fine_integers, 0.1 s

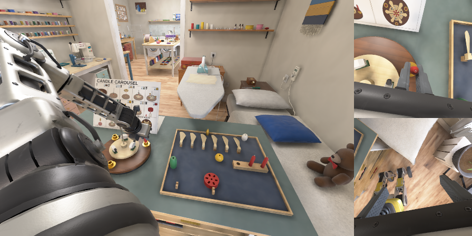R 300 -320 454, 0 0 -100, 0 -100 0, 110. L 306 560 84, 42 27 -87, 55 -84 1, 13. Base. Head 50 34. Camera 97 68 539, 53 63 -56, 77 -64 0
30010,-31995,45439,-31416,0,2,11000,30609,55956,8364,-27863,-8335,-7382,1309,0,0,0,8712,5927

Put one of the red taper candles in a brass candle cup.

30007,-31999,45438,-31416,-1,2,11000,30611,55950,8048,-27856,-8346,-7384,2709,0,3,0,8705,5927
